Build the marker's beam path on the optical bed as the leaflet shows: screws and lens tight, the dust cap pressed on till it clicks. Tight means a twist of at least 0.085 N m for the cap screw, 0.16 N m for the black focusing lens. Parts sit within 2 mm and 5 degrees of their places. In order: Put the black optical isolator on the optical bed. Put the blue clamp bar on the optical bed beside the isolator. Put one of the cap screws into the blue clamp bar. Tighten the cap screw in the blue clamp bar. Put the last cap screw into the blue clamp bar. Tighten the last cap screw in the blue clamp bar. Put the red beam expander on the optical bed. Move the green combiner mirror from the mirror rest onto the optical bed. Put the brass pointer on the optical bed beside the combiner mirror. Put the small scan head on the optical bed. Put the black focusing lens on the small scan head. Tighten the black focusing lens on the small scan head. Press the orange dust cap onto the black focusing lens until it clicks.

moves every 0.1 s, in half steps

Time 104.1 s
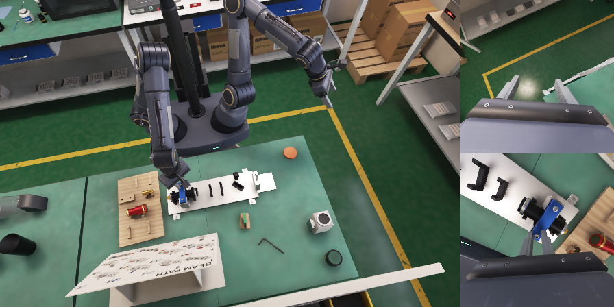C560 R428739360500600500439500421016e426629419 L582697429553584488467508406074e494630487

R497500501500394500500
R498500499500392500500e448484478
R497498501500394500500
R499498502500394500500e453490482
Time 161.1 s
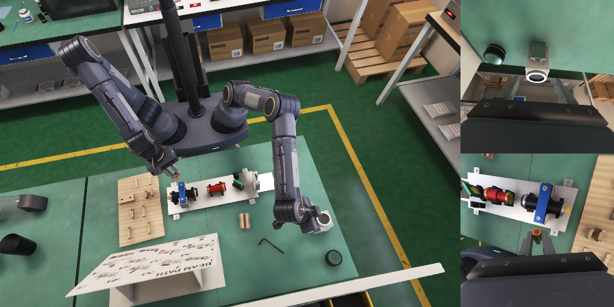C560 R426732368530595488416520449018e372624421 L557729320556582511480500598074e524657388

R551496518471432516500
R551498517471432517500e537492498
R550500519471434517500
R550500519471432517500
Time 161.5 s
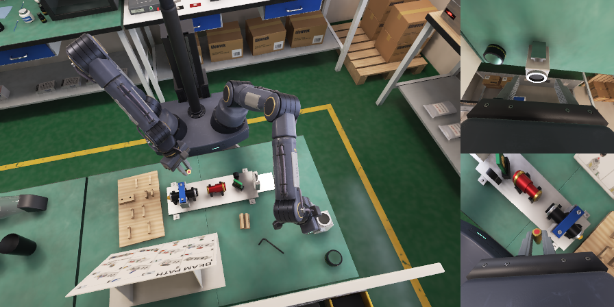C560 R438732372525595481453495412018e378623421 L557729320556582511480500598074e524657388

R551500517473432518500
R552502516474434521500
R551504517475434523500
R550504519475432523500
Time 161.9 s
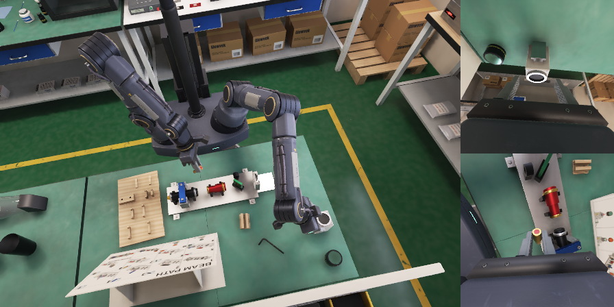C560 R449733375521594474504473404018e389622420 L557729320556582511480500598074e524657388

R549506517477432524500
R549508517478432526500
R551508517478434526500
R550510519478434528500e563506509
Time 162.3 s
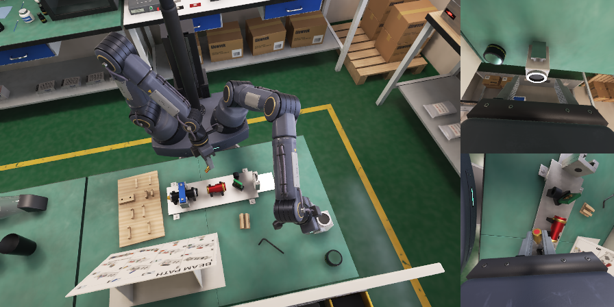C560 R460735379517593468556464425018e401622420 L557729320556582511480500598074e524657388

R549510517480434529500e563508509
R549512517480436529500e560512504
R549514517481436531500e558514499
R547514516483436532500e556516498
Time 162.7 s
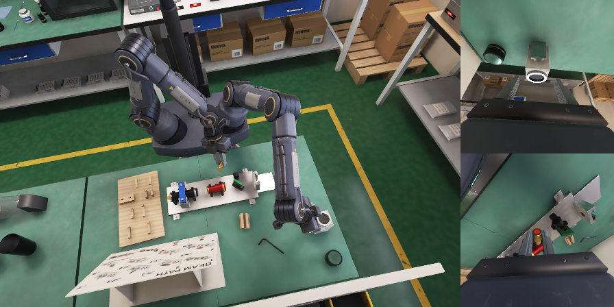C560 R472738382512592461591475468018e414625421 L557729320556582511480500598074e524657388

R547516516483438532500
R542518514486446529500
R536520512489452526500
R527522507491464520500
